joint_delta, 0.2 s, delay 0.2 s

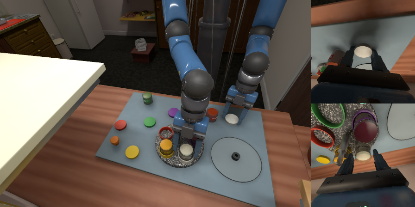R joints -22 34 62 -9 -78 28, 670 -12 79, 34 -3 -94, 9 100 0, 57. L joints -10 -7 110 3 -83 -7, 459 137 29, 32 -10 -94, 30 95 0, 51. Torso joints 785. Base. Camera 920 16 553, -64 -29 -72, -31 94 -10

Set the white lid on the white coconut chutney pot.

R506501553503448485500 L500501500500499500489 B500500500
